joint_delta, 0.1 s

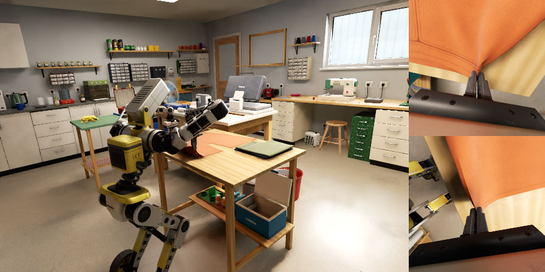R joints 141 46 -121 132 -61 75 0, 306 -161 81, 3 0 -100, 96 -29 3, 3. L joints 115 39 -116 81 110 -82 -67, 521 239 50, 3 -1 -100, -97 24 -3, 5. Torso joints 235. Base. Camera -761 -1074 549, 76 59 -27, 60 -80 -5

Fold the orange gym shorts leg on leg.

R532495509460539535466497 L512496510485506489492499 T499 B500500500
